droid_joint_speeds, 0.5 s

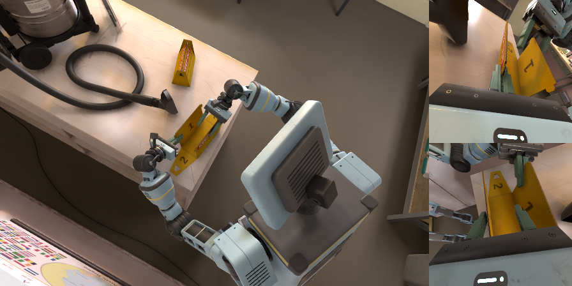R joints 99 15 -63 71 -72 78 -61, 544 49 99, -22 72 -66, 94 35 6, 59. L joints 58 16 0 90 -98 89 -35, 579 160 68, 24 -91 -33, -89 -34 29, 2. Torso joints 429. Base. Camera 221 389 1129, 22 -30 -93, -55 -82 14

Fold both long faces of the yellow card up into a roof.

[-0.03, 0.17, -0.03, 0.43, -0.31, -0.46, -0.13, 0.23, -0.07, -0.01, 0.02, 0.15, -0.08, -0.03, -0.13, 1.00, 0.000, 0.000, 0.000, 0.000]
